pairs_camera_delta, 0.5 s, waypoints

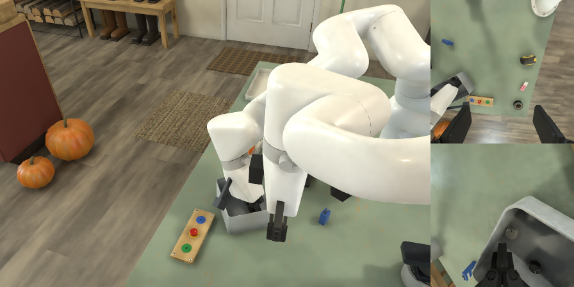R 109 181 991, 35 87 36, -57 -10 81, 0. L 114 124 638, 3 77 64, -23 63 -74, 89. Camera 841, -3 -76 -64

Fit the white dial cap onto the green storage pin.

R: position x=-2 y=+18 z=+22 rotation rx=+1.1 ry=-1.1 rz=+1.3 | L: position x=+0 y=+0 z=+0
